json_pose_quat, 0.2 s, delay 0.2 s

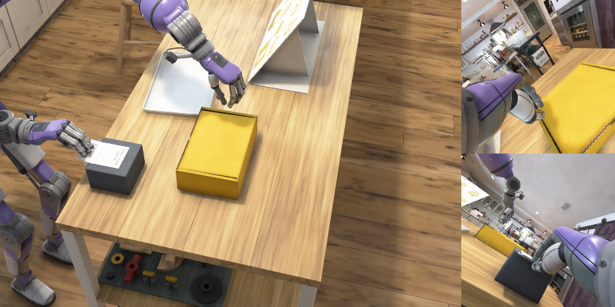R 370 -5 82, 78 14 -61, 60 12 79, 0, tips 15 40 124, 21 54 126, 4 55 126, -13 52 122. L 650 259 138, 14 -1 -99, -99 5 -14, 5, tips 15 -37 124, 21 -57 125, 4 -57 125, -13 -57 122. Base. Camera 1109 -736 1088, -28 63 -72, 91 42 1
{"right": {"position": [0.370, -0.005, 0.082], "rotation": [0.285, 0.571, 0.691, 0.340], "gripper": 0.000, "thumb": [0.015, 0.040, 0.124], "index": [0.021, 0.054, 0.126], "middle": [0.004, 0.055, 0.126], "ring": [-0.013, 0.052, 0.122]}, "left": {"position": [0.650, 0.259, 0.138], "rotation": [0.048, -0.688, 0.722, -0.055], "gripper": 0.005, "thumb": [0.015, -0.037, 0.124], "index": [0.021, -0.057, 0.125], "middle": [0.004, -0.057, 0.125], "ring": [-0.013, -0.057, 0.122]}, "base": [0.000, 0.000, 0.000]}

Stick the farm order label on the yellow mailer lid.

{"right": {"position": [0.364, -0.006, 0.102], "rotation": [0.281, 0.573, 0.692, 0.337], "thumb": [0.016, 0.050, 0.121], "index": [0.020, 0.046, 0.123], "middle": [0.004, 0.050, 0.124], "ring": [-0.012, 0.050, 0.121]}, "left": {"gripper": 0.006, "middle": [0.004, -0.057, 0.126]}}
